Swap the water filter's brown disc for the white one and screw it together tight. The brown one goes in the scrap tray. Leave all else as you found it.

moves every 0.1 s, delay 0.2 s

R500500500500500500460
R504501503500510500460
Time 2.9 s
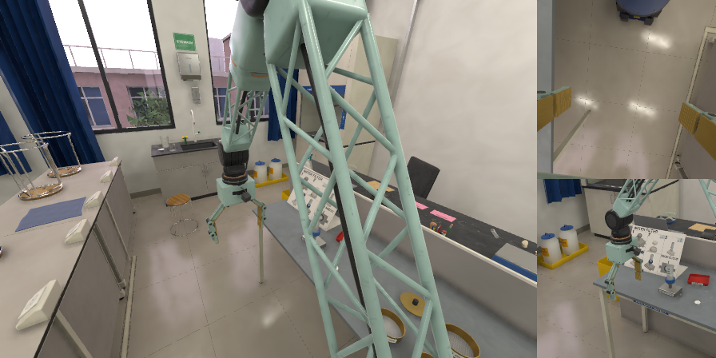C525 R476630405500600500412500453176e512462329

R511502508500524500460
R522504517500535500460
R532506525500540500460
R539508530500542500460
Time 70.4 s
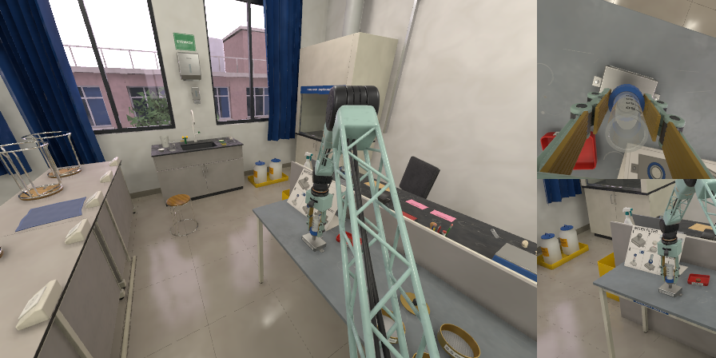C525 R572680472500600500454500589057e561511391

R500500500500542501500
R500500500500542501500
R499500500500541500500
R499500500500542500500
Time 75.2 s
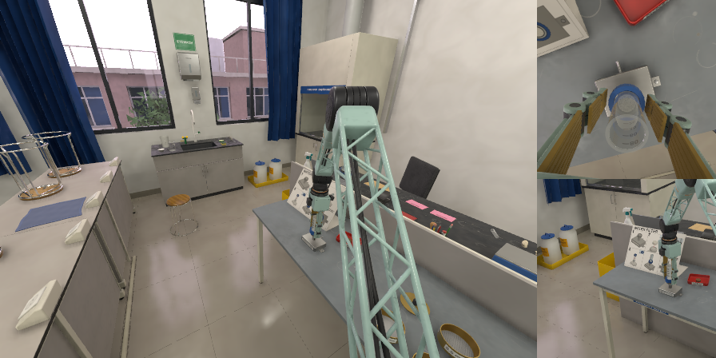C525 R572680472500600500514500401070e561511391

R500500500500459500500
R500500500500459500500
R500500500500459500500
R500500500500466500500
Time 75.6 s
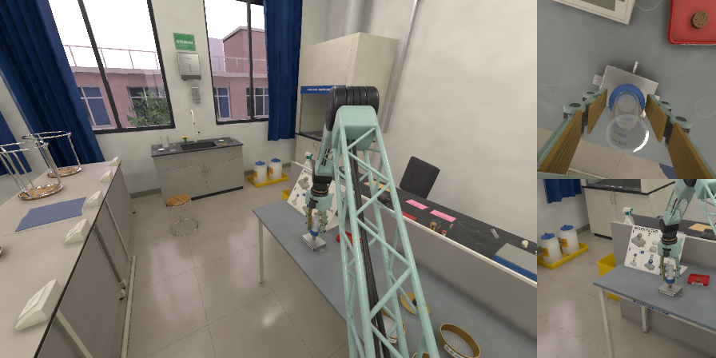C525 R572680473500600500569500428070e561511391

R500500500500482500500
hold
hold
R500500500500501500472
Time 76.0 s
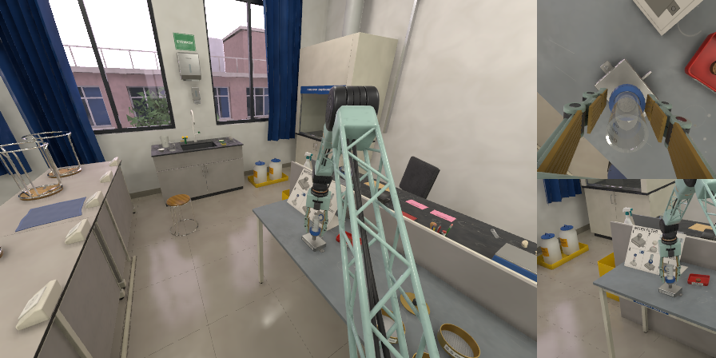C525 R572680473500600500594500467070e561511391

hold
hold
hold
hold
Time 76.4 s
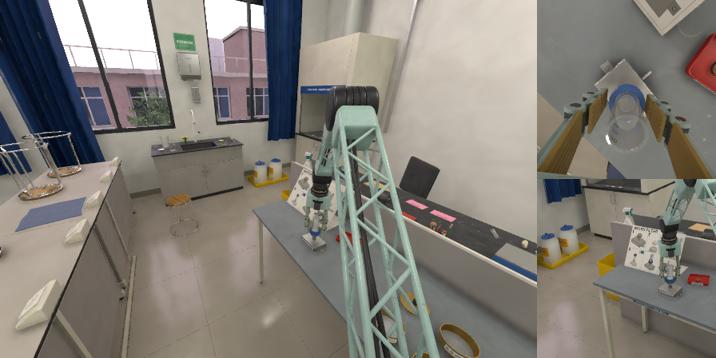C525 R572680472500600500594500466059e561511391

hold
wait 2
R500500500500517501500
R500500500500534501500
R500500500500542500500
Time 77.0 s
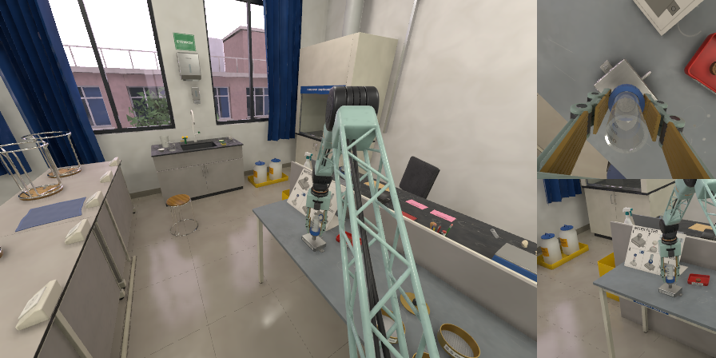C525 R572680472500600500593500464057e561511391

R499500500500542500500
R499500500500542501500
R500500500500542500500
R500500500500542500500
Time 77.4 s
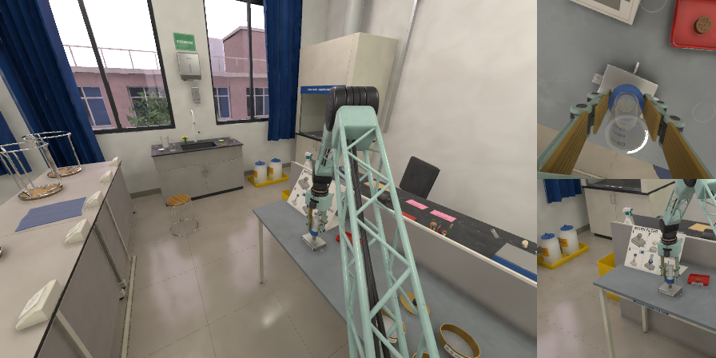C525 R572680472500600500556500417057e562511391

R499500500501541500500
R499500500500542500500
R500500500500542500500
R500500500501542500500
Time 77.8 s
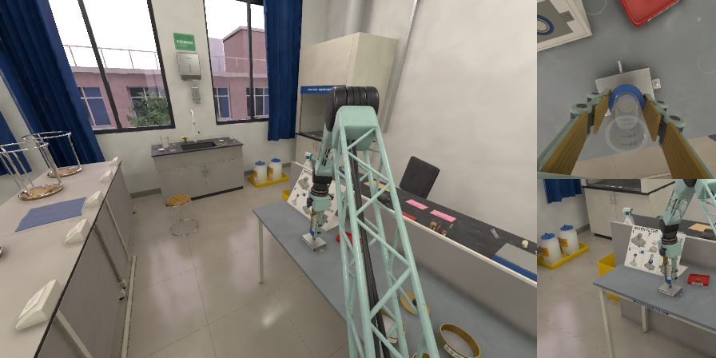C525 R572680472500600500497500400057e562511391

R500500500500541500500
R499500500500542500500
R499500500501542500500
R499500500500542500500
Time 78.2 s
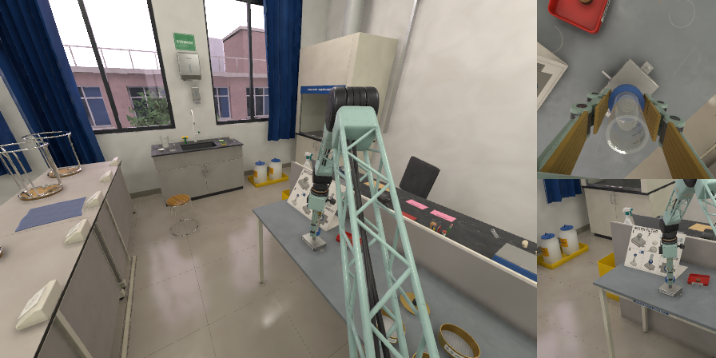C525 R573680472500600500440500420057e562511391

R500500500500541500500
R500500500501541500500
R499500500500542500500
R499500500500542500500
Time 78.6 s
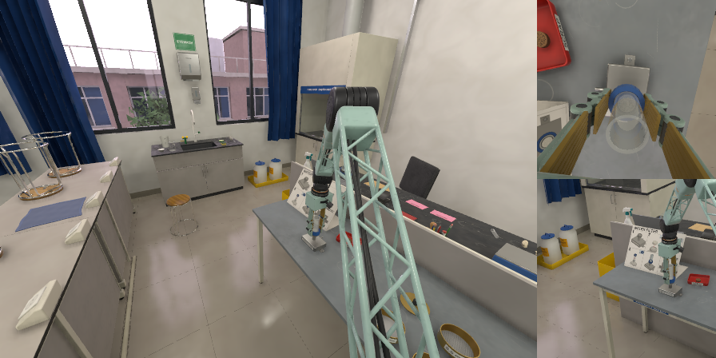C525 R573680473500600500405500470057e562511391

R499500500500542500500
R500500500500542500500
R499500500500541500500
R499500500500541500500
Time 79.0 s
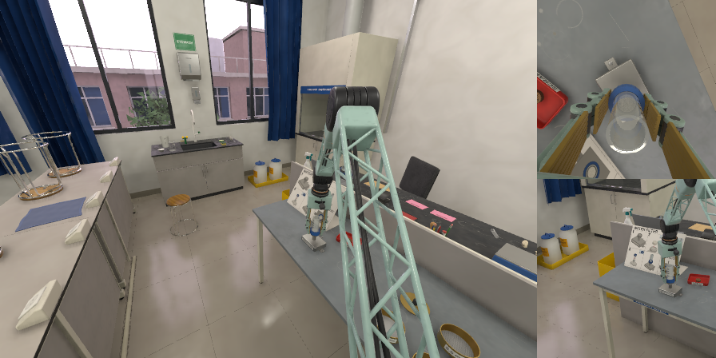C525 R572681473500600500403500524057e562511391

R499500500500542500500
R499500500500542500500
R499500500500542500500
R499500500500541500500
